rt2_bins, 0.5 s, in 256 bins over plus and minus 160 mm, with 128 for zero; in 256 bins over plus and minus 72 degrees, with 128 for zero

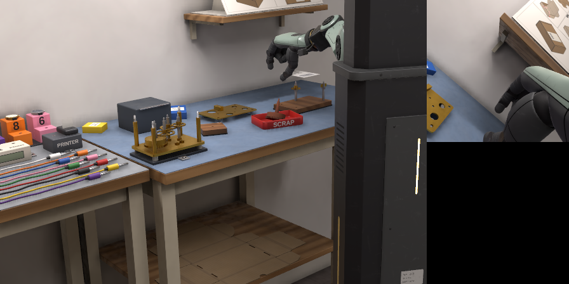R 684 49 132, 48 20 -86, 71 48 51, 22, tips 19 28 148, 20 85 150, 8 53 90, -13 48 80. Base. Camera -1268 537 510, 95 -14 -29, -15 -99 -4

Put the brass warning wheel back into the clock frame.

0 161 76 119 141 120 141 206 128 128 128 128 128 128 128 128 128 128 128 128 128 128 128
